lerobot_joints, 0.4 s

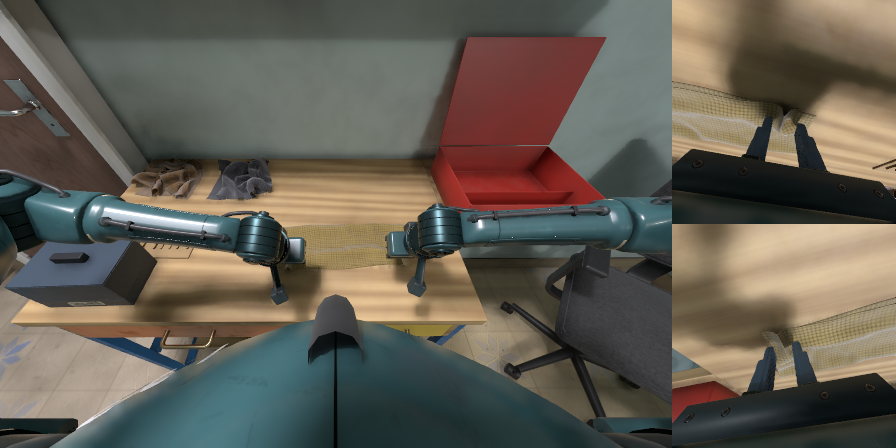R joints 80 46 -106 123 45 -72 87, 428 -158 816, 42 1 -91, -1 100 0, 24. L joints 80 38 -107 122 44 -76 96, 416 117 814, 43 1 -90, -1 100 0, 32. Torso joints 362. Base. Head 0 49. Camera 108 0 1287, 66 0 -75, 0 -100 0
{"right_j1.pos": 79.6, "right_j2.pos": 46.3, "right_j3.pos": -106.0, "right_j4.pos": 122.9, "right_j5.pos": 44.7, "right_j6.pos": -71.6, "right_j7.pos": 87.2, "right_grip.pos": 21, "left_j1.pos": 79.6, "left_j2.pos": 37.7, "left_j3.pos": -107.1, "left_j4.pos": 122.5, "left_j5.pos": 43.7, "left_j6.pos": -76.4, "left_j7.pos": 95.7, "left_grip.pos": 29, "t1.pos": 362.4, "forward.pos": 0.0, "left.pos": 0.0, "turn_left.pos": 0.0, "pan.pos": -0.1, "tilt.pos": 48.8}

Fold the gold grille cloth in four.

{"right_j1.pos": 86.9, "right_j2.pos": 54.9, "right_j3.pos": -104.1, "right_j4.pos": 128.3, "right_j5.pos": 53.0, "right_j6.pos": -72.5, "right_j7.pos": 80.6, "right_grip.pos": 21, "left_j1.pos": 86.6, "left_j2.pos": 44.7, "left_j3.pos": -105.4, "left_j4.pos": 125.8, "left_j5.pos": 51.4, "left_j6.pos": -75.7, "left_j7.pos": 89.5, "left_grip.pos": 29, "t1.pos": 362.9, "forward.pos": -0.1, "left.pos": 0.1, "turn_left.pos": 0.0, "pan.pos": 0.0, "tilt.pos": 48.7}
